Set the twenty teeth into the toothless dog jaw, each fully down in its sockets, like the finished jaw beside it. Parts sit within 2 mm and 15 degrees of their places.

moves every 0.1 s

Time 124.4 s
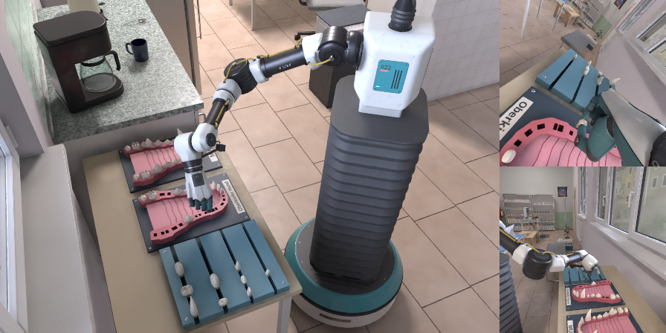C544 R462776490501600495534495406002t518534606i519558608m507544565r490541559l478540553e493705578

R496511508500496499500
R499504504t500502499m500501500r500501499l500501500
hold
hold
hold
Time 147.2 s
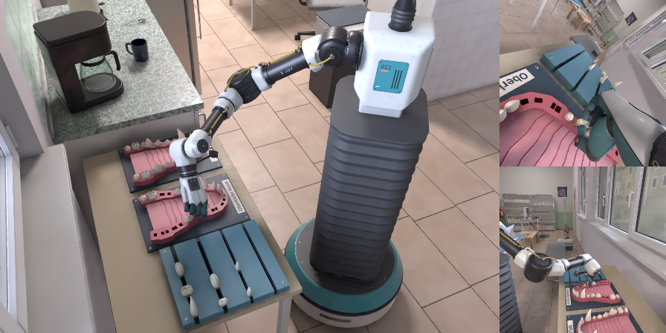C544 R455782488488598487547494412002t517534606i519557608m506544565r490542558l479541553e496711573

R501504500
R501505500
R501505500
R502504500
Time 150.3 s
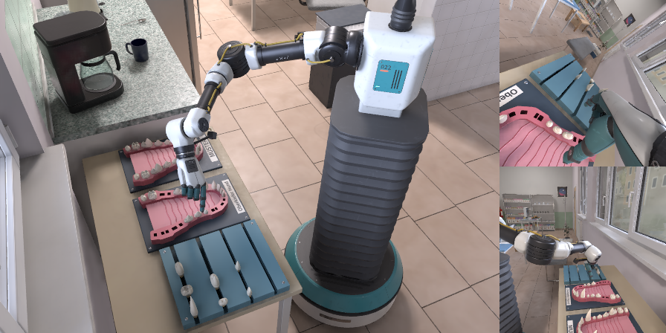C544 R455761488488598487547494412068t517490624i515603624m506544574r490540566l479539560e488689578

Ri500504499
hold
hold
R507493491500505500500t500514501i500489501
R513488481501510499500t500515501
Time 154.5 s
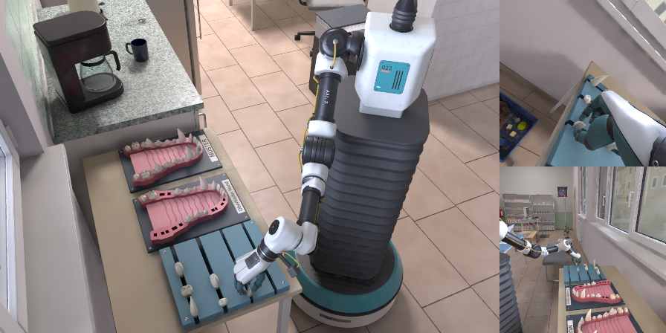C544 R497781417499600500407499463006t515531624i515562625m506543574r489540566l478539559e552723500

R501500501t500503500i500496500r501500500
Rt500503500i501496500
R501499501t500503500i501496500l501500500
Rt500499500i500499500
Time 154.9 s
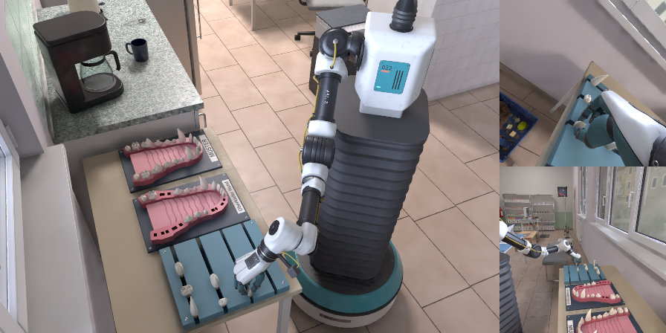C544 R497782417499600499407499463002t515534624i516558626m506544574r490540566l479539560e552723500

Rt500503499i500496499m500500499r500500499l500500499
Rt500504499m500500497r500500497l500500497
Rt501506499i501495499
Rm500500497r500500497l501500497
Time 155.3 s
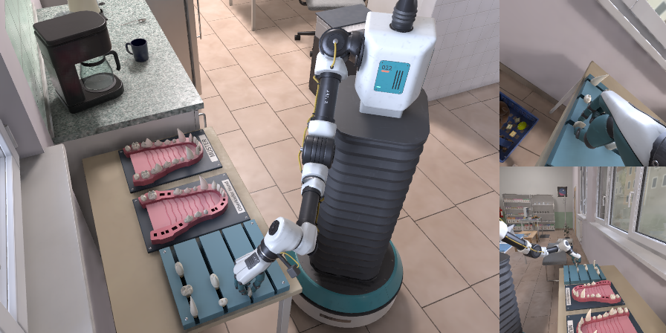C544 R497782417499600499407499463001t515534624i516558626m506544572r491540563l479539557e552723500

R502496501m500500497r500500497
R502491501500499500500m500500497l500501498
R501478501500498500500m500500497r499501498
R500466504500496500500i500495498m500500497l500501498
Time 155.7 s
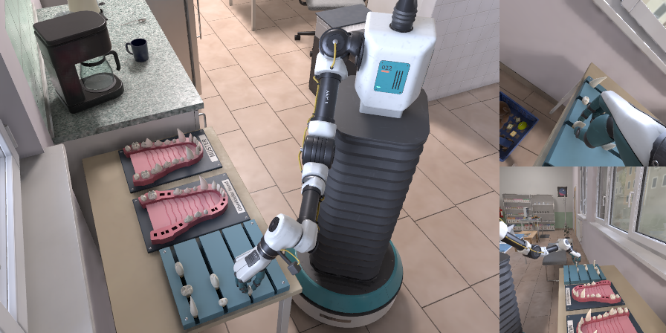C544 R497777417499600500408499462001t515534624i516558626m506544568r490541560l479540555e552724501

R498465512500488500500
R496472522500479500500
R494479529500472500500
R491484537500466500500
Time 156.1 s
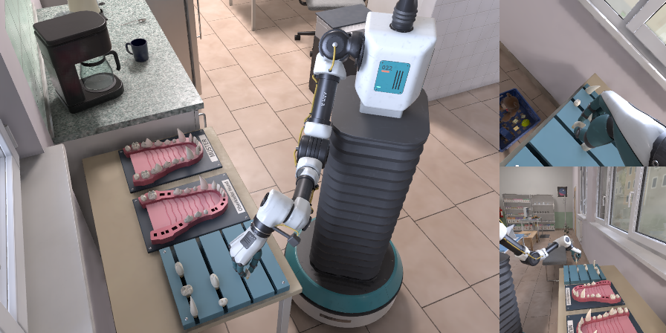C544 R496767425500600499422499437001t515534624i516557625m507544567r490541560l478541554e550732510

R490489544500461500500r500501499
R488494549500457501500
R489496550500456501500
R488497551500455500500
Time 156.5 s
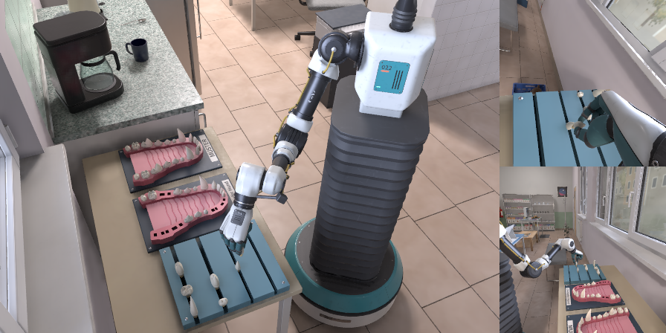C544 R491765444499600499468499405001t515534624i516557625m507544566r490542559l479541553e534740533

R489497551500455499500
R489498551500455499500
R489498552500455500500
R488498551500456500500
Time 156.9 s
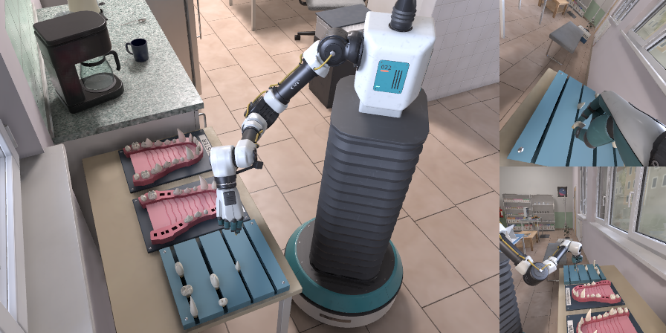C544 R487765464499600499527499404001t515534624i516557625m507544566r490542559l479541553e511730558

R487498551501455499500
R486498551501455499500
R486498552500455499500
R486499551500456499500
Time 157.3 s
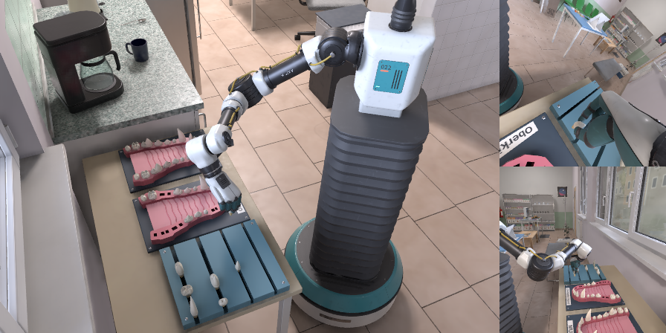C544 R483765483500600499577499436001t515534624i516557625m507544566r490542559l479541553e497714568

R486500552501456500500
R487503551501456500500
R487508548501458500500
R491516536501469499500
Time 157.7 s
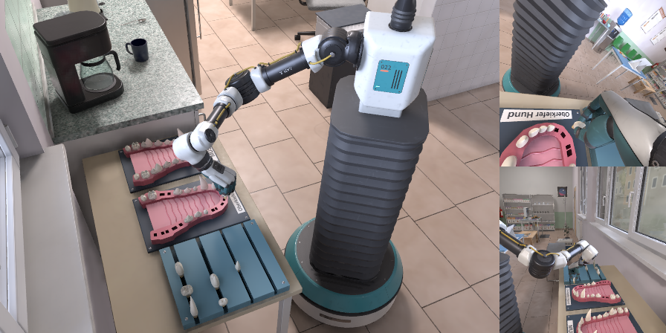C544 R478767502501600499599499488001t515534624i516557625m507544566r490542559l479541553e495710568

R494521523501482500500
R498517511501493500500
R499509505501497501500
R500502502
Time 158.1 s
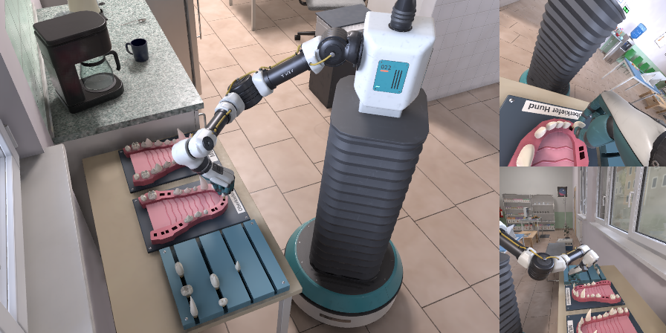C544 R477774506501600500600499499001t515534624i516557625m507544566r490542559l479541553e497714567

hold
hold
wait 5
R501498499
hold
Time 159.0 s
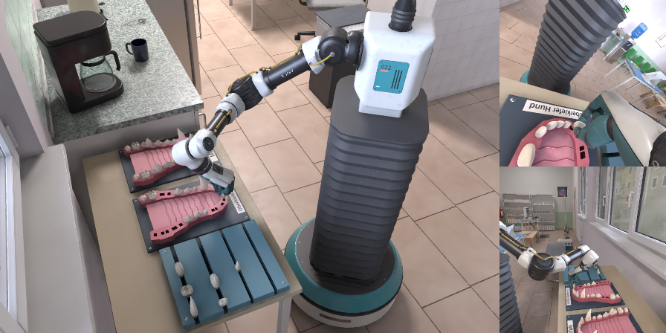C544 R477774506501600500600499499001t515534624i516557625m507544566r490542559l479541553e497714566

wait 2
R502499500
R502500500500499501500
R503501499500498502500
R503502499
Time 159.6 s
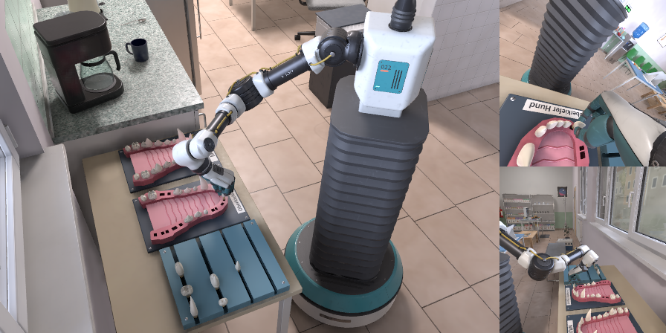C544 R477774506500600500600500500001t515534624i516557625m507544566r490542559l479541553e497715566

R502503500
R501504501
R501505500
R501505500
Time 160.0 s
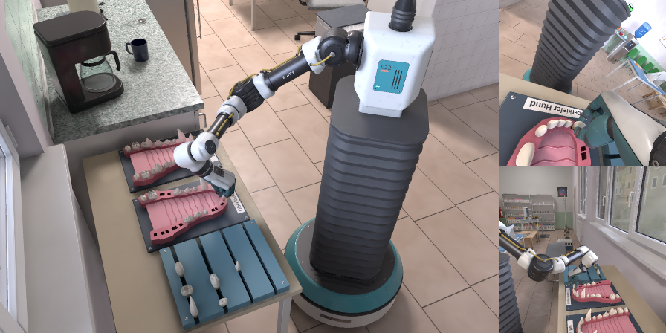C544 R477776506499600500600501501001t515534624i516557625m507544566r490542559l479541553e498716565

R501504500
R501504500
R502505500
R502505500
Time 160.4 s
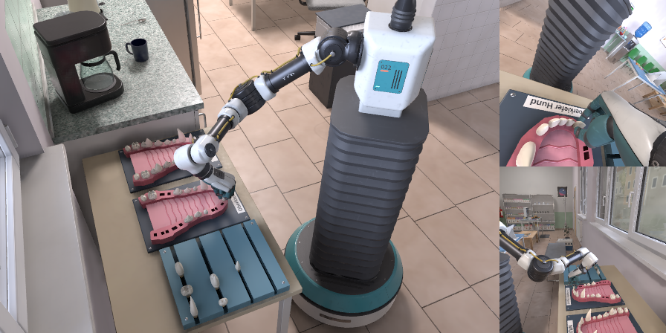C544 R477779506499600500600501501001t516534624i516557625m507544566r490542559l479541553e499718564

R501504500
R501501500
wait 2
Rt499503499i500498499
Rt500501500i500499500
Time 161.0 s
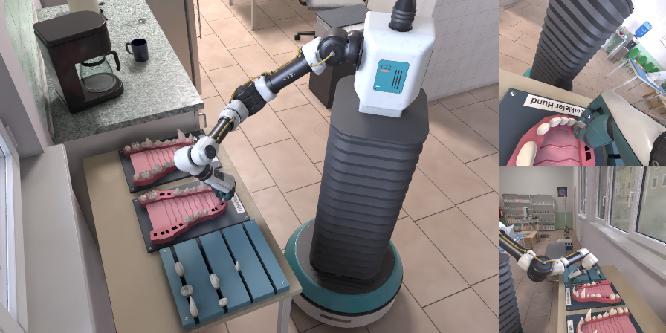C544 R477780506499600500600501501002t516534624i516557625m507544566r490542559l479541553e500718564

R502498500t500498500i500502500
R502497500t500496500i499504500
R501495500t500496500i499504500
R501491500t500498500i499504500
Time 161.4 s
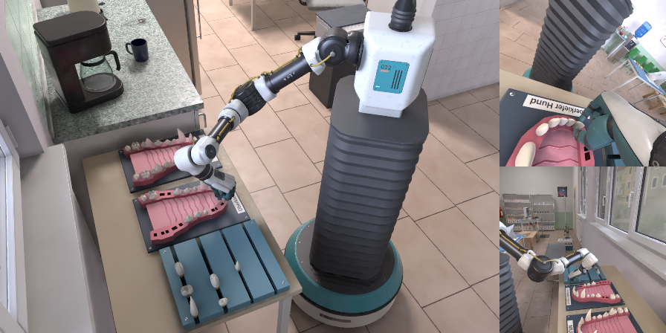C544 R477779506499600500600501501008t516530625i515561625m507544566r490542559l479541553e500718564

R501481498500503500500m500499503r500499503l500500502
R502472494500509500500t500497500i500506500m500498504r500498503l500500503
R504473483500522500500m500498504r500498503
R507482473500534500500m500500502r500499503
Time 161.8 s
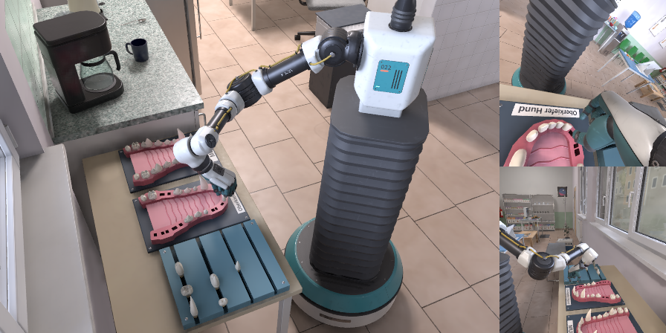C544 R478771502499600500598501482012t515527625i515567625m507542571r490539562l478541556e496712567

R508492466499541499500m500500502l500500502
R508495464499544499500r500500502
R508497463499544499500m500501502
R508498464499544500500r500501501l500499501
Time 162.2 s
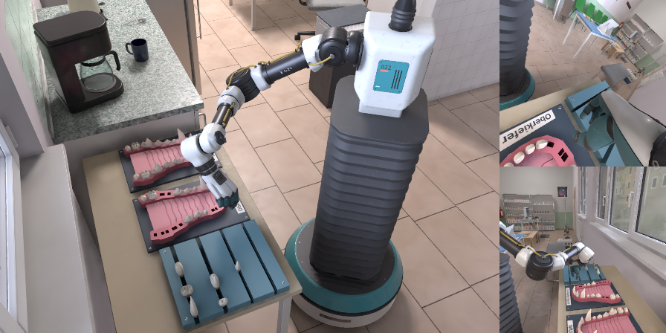C544 R480769488500600501573501432013t515527625i515568625m507542573r490539565l478541558e495710572

R508499463499544500500r500501501l501498502
R508499463499544500500m500501501r500501501
R509499463499544500500
R509498463499544501500
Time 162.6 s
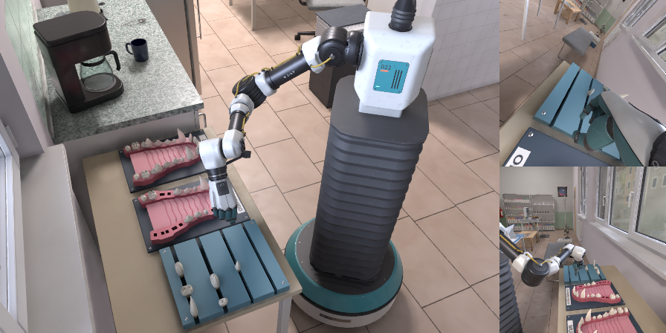C544 R483770474501600501524501403014t515527625i515568625m507543574r490540566l479539560e500718572

R508498463499544501500
R508498463499544501500
R508499463499544501500
R508499463499544501500
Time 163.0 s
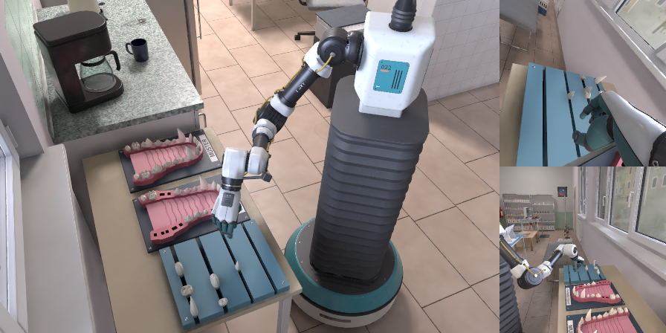C544 R485769460501600499467500406014t515527625i515568625m507544574r490540566l479539560e518736559

R508499463500544501500
R508499463500545501500
R509500464501545501500
R509501465501542501500
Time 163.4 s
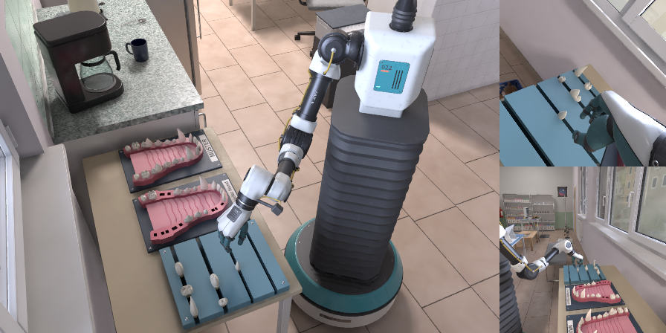C544 R487770446500600499420500440014t515527625i515568625m507544574r490540566l479539560e539742534

R509506471501532501500
R507511479500520501500
R504510488500511501500
R502505495
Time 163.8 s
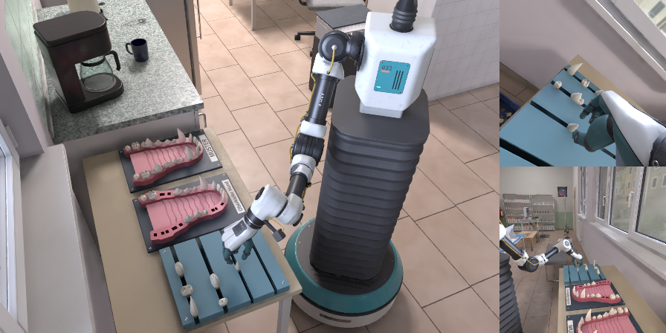C544 R489774438499600500407499462014t515527625i515568625m507544574r490540566l479539560e547738520

hold
hold
hold
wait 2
R501507501t500503500i500499500
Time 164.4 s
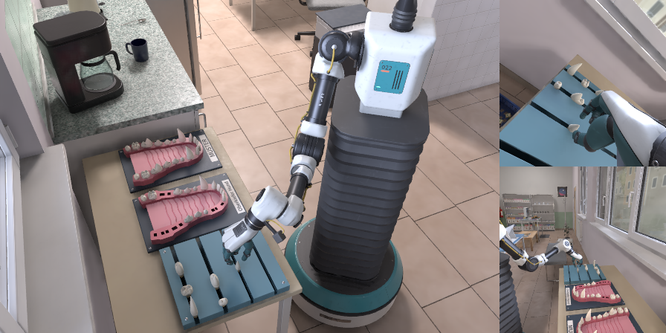C544 R489774438499600500407499463014t515527625i515568625m507544574r490540566l479539560e548738519

R501515501t500507499i500494499m500500498r500500498l500501498
R501518501t500502500i500499500m499500500r500500501l500500499
R501512500t500505499i500495499m500500499r500500499l500500499
R501507500t500503500i500497500m500500502r500500501l500500501
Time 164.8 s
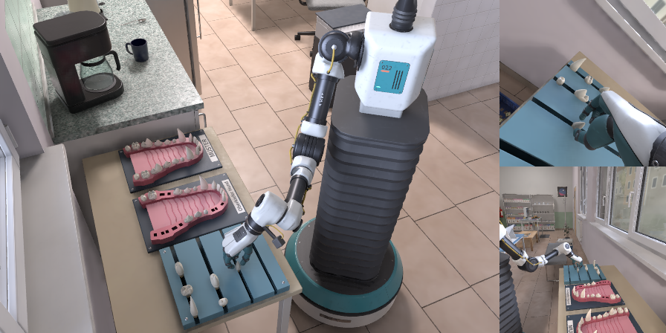C544 R489780438499600500407499462008t516531624i516564625m506543573r490540566l479539559e548738520

hold
R501500501t499503501i500498501
Rt499498500i500498501
R501499501i500496500
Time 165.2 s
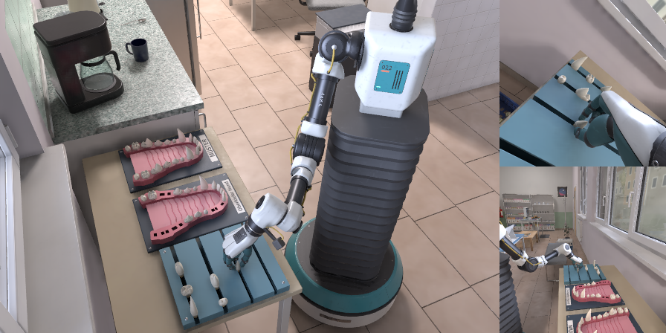C544 R489782438499600500407499462004t515533625i516561626m507543575r490540566l478539560e548738520

Rt500501500i500498500
Rt501507499i501496499m500500499r500500499l500500499
Rt501510498i501493498m500500497r500500497l501500497
hold
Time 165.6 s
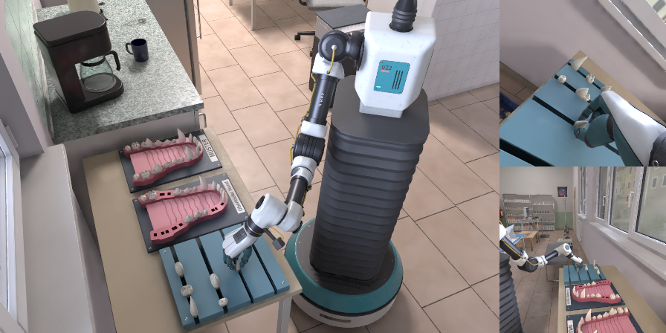C544 R489782438499600500407499463002t515534625i516559626m507544573r490540565l479539558e548738520

Rt500508498i501492497m500500497r500500497l501500497
R501495501m500500497r500500497
R501491501m500500497r500500497l500500498
R501479501i501493498m500500497r500500497l500500498
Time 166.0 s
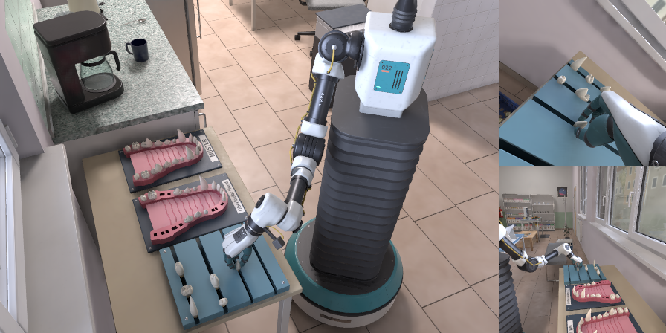C544 R489781438499600500407499462002t515534625i516559625m507544570r490540561l479539555e548738520

R500470504500496500500
R497471515500483500500t501509498m500500497r500501498l500501498
R494480530500470500500
R491489539500461501500
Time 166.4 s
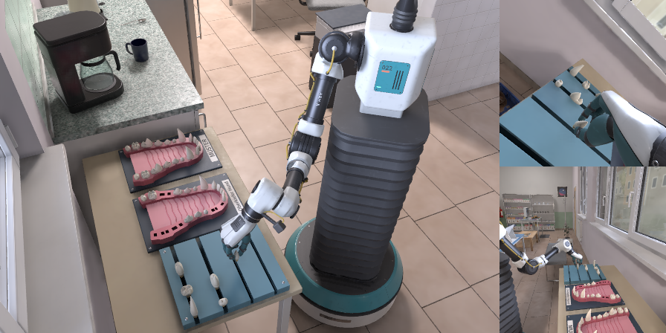C544 R488772443499600500416499446002t515535625i516559625m507544566r490541558l479540553e544741527

R491493540500458501500t501508498m500501498r499501499l500501499
R492496539500458500500
R493498539500458500500
R493498539500458500500
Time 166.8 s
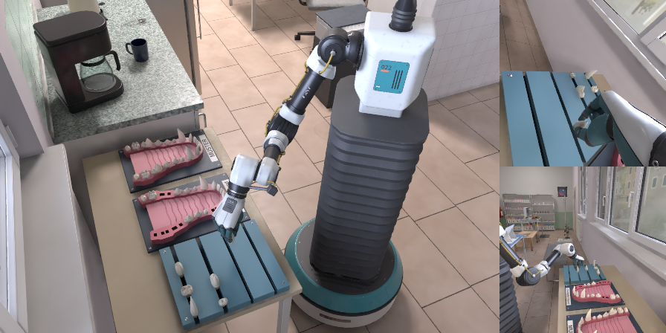C544 R484770458499600499457498410002t515535625i516559625m507545565r490542558l478541552e525740553

R493499539500459499500
R492498539500460499500
R492499539500460499500
R491498538500460500500
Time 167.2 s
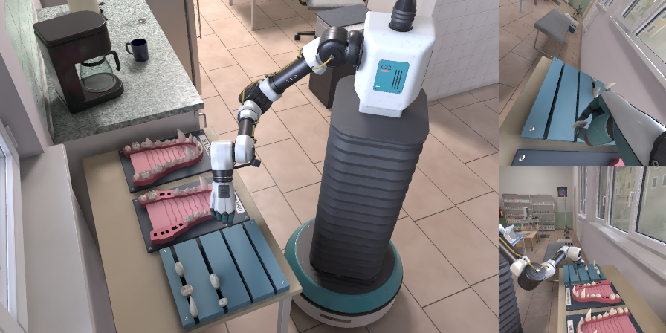C544 R482770473499600499511499401002t515535625i516559625m507545565r490542558l478541552e503721573

R491498536501462499500
R491498536501462500500
R491499536500462499500
R490499538500460499500
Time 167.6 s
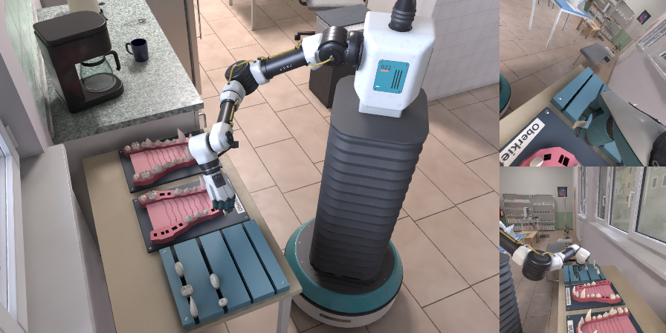C544 R479770487500600499558500419002t515535625i516559625m507545565r490542558l478541552e494705577

R490500537500462499500
R493504531500471500500
R495508523500482500500
R497508514501491500500
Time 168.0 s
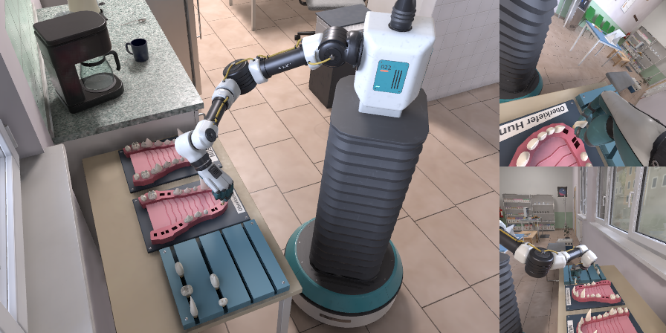C544 R476772499501600498586499448002t515535625i516559625m507545564r490542558l478541552e493704575

R498504508
hold
R500499501
hold
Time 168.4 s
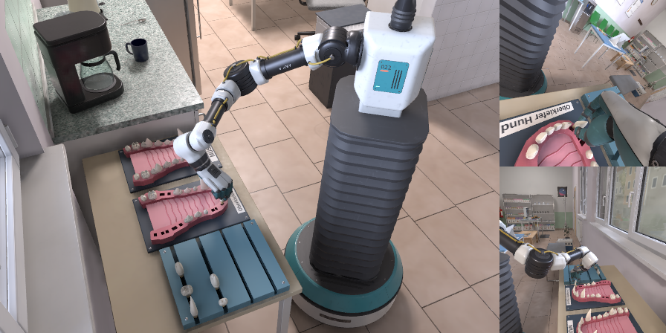C544 R475773501501600499587499451002t515535625i516559625m507545564r490542558l478541552e493705575

hold
hold
R501499501
R501500501500500501500
R501501501
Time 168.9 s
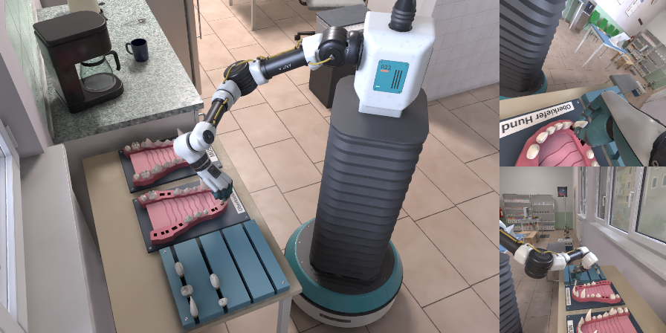C544 R475774501501600499587499451002t515535625i516559625m507545564r490542558l478541552e493705575

R502503501
R502504501
R501505501
R501505500
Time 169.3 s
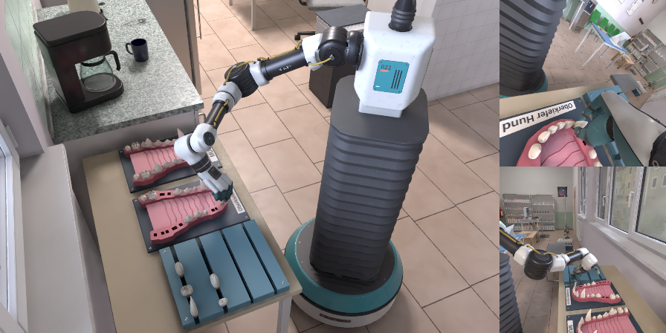C544 R475776502500600499587499451002t515535625i516559625m507545564r490542558l478541552e494707575

R501505500
R502505499
R501505500
R501505500t502507498i501495499r500501500
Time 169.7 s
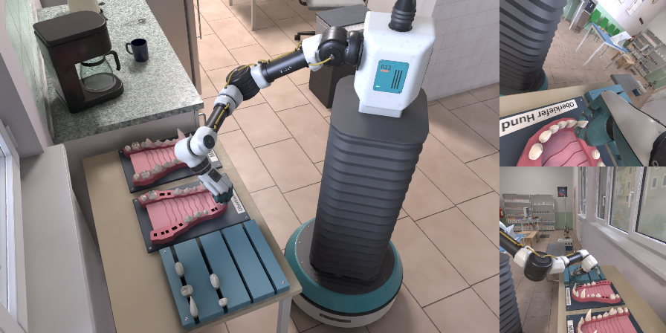C544 R475779502500600499587499451002t515535625i516559625m507545564r490542558l478541552e495709574

R501505500t501505498i500496499m500499501l501500501
Rm500499502r500500502l501499502
Rm500499502
Rm500500502
